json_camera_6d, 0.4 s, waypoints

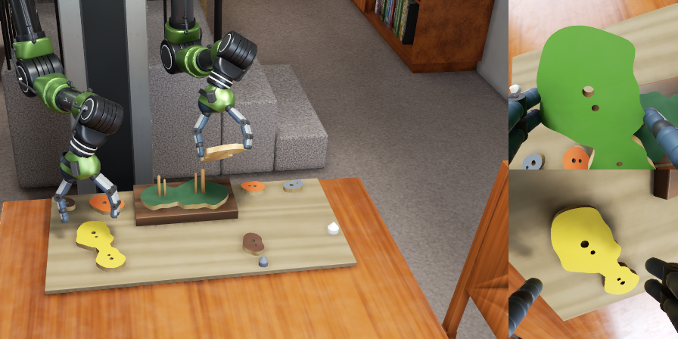R -379 101 1695, 14 96 25, 99 -12 -7, 101, tips 0 -60 145, 12 59 146, -12 59 146. L -73 -55 1773, 16 99 -6, -97 17 20, 98, tips 0 58 146, 12 -57 147, -12 -57 147. Camera 1096, 4 -84 -54
{"right": {"position": [-0.379, 0.101, 1.695], "rotation": [0.038, -0.254, 0.966, 0.990, -0.121, -0.071], "gripper": 0.101, "thumb": [0.000, -0.060, 0.145], "index": [0.012, 0.059, 0.146], "middle": [-0.012, 0.059, 0.146]}, "left": {"position": [-0.073, -0.055, 1.773], "rotation": [-0.204, -0.028, -0.979, -0.966, 0.168, 0.197], "gripper": 0.098, "thumb": [0.000, 0.058, 0.146], "index": [0.012, -0.057, 0.147], "middle": [-0.012, -0.057, 0.147]}}

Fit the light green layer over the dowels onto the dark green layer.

{"right": {"position": [-0.379, 0.101, 1.695], "rotation": [0.038, -0.254, 0.967, 0.990, -0.122, -0.071], "gripper": 0.101, "thumb": [0.000, -0.060, 0.146], "index": [0.012, 0.058, 0.147], "middle": [-0.012, 0.058, 0.147]}, "left": {"position": [-0.104, -0.048, 1.780], "rotation": [0.389, 0.033, -0.921, -0.918, 0.099, -0.385], "gripper": 0.083, "thumb": [0.000, 0.040, 0.147], "index": [0.012, -0.043, 0.148], "middle": [-0.012, -0.042, 0.148]}}
